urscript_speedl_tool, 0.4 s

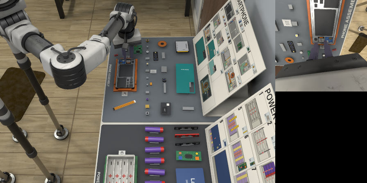R -75 897 892, 0 100 0, -97 0 -23, 19. Base. Camera 936, -3 79 61, 100 4 0

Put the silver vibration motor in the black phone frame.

speedl(in_tool([-0.026, -0.089, 0.001, -0.01, 0.01, -1.30]), a=5)
rq_move(211)
set_base([0.000, 0.000, 0.000])
